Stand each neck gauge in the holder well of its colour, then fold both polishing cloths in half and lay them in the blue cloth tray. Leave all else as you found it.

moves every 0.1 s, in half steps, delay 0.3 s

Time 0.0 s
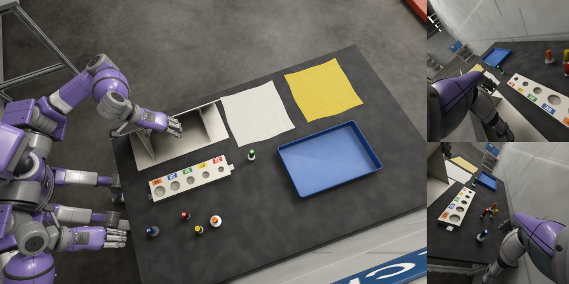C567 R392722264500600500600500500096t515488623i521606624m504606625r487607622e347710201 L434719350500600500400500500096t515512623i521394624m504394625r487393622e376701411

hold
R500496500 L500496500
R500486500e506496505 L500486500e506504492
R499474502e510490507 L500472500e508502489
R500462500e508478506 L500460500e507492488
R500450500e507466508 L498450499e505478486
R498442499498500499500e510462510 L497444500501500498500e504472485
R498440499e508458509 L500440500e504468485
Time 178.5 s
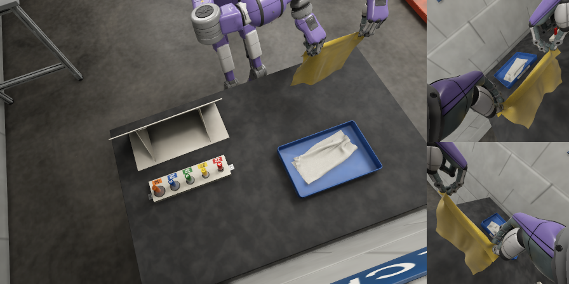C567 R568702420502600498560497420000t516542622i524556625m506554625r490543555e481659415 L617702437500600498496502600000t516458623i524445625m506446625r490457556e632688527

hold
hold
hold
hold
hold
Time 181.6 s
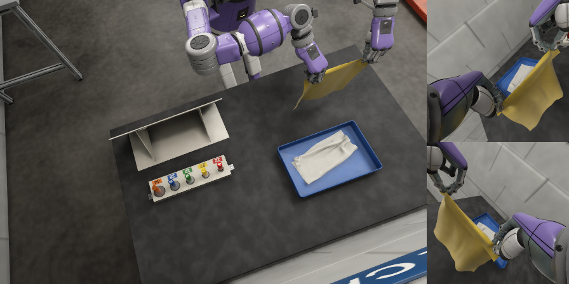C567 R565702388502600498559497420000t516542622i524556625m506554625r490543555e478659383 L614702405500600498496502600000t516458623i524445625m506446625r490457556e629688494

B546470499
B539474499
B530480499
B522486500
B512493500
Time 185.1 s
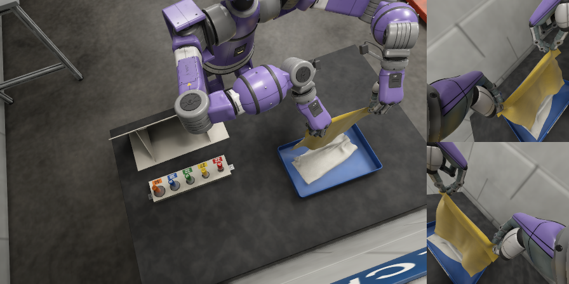C567 R560702343502600498559497419000t516542622i524556625m506554625r490543555e473659339 L609702359500600498497502600000t516458623i524445625m506446625r490457556e625688449

hold
hold
hold
R502516494 L502514494
R505536486 L505528486
R508560473 L508548476
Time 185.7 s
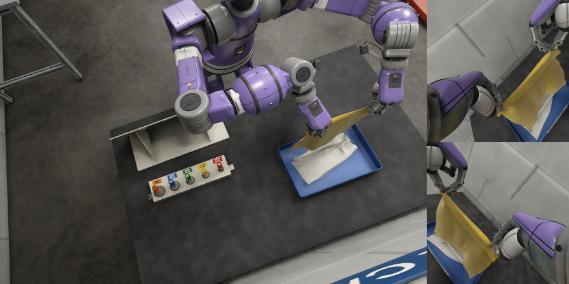C567 R560702343502600498559497419000t516542622i524556625m506554625r490543555e473659339 L609702359500600498497502600000t516458623i524445625m506446625r490457556e625688449

R510574463 L512560467497500500500
R514580455 L515568456
R517578450498500499500 L520572447
R520572443 L521572438498500499500
R521570436 L522572434
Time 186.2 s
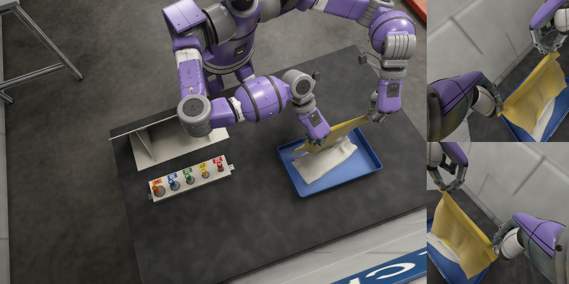C567 R562712338501600498559498419000t516542622i524556625m506554625r490543555e473665338 L611710355500600497497503600000t516458623i524445625m506446625r490457556e624692448

R522568434498500499500 L523568432
R522568434497500498500 L524568431
R522566434 L524566431497500498500
R521566438 L524566435
R513558462 L516562462
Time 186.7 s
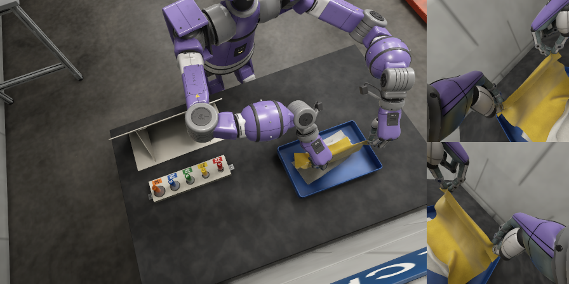C567 R567731323501600497559497419000t516542622i524556625m506554625r490543555e476675338 L616728339500600497497503600000t516458623i524445625m506446625r490457556e619699437

R503552492498500496500 L504556495496500499500
R490538530 L488544536
R481528558 L478532566e522518574
R477526568 L475532576
R478528563 L476536572
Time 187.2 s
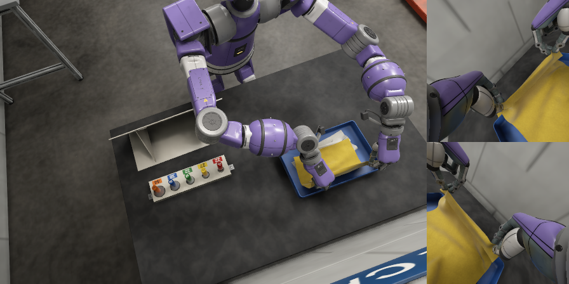C567 R571747312503600496559496419000t516542622i524556625m506554625r490543555e481684340 L620745327500600495497505600000t516458623i524445625m506446625r490457556e613705427

R482528551 L480534557502500501500
R486526539 L485528544
R493514520 L492516524
R497506508
R502500501502500501500
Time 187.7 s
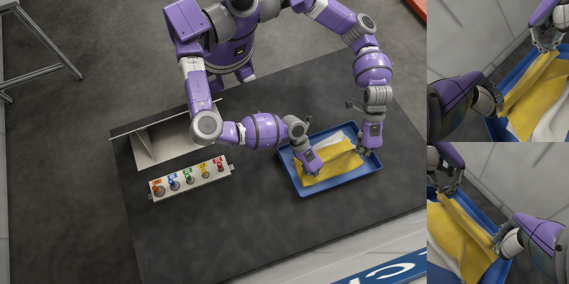C567 R566754327504600496559494419000t516542622i524556625m506554625r490543555e476689340 L614754344501600494497506600000t516458623i524445625m506446625r490457556e617709445

hold
hold
hold
hold
hold
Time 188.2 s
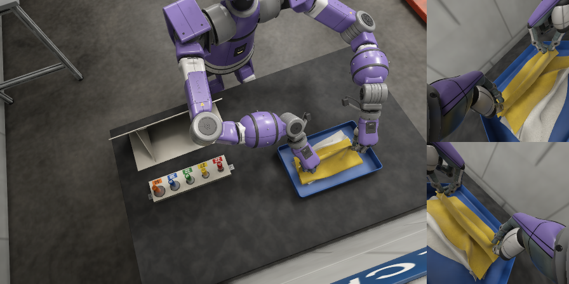C567 R565756329503600496559495419000t516542622i524556625m506554625r490543555e476690340 L613756347500600495497505600000t516458623i524445625m506446625r490457556e617709448

R493496512 L495498514502500501500
R488494526502500501500 L489498524503500500500
R488496533503500502500 L488502533503500500500
R489502532505500504500 L489506532506500499500
R491512518505500504500 L493514520507500500500
R498520503505500504500 L496520505507500500500
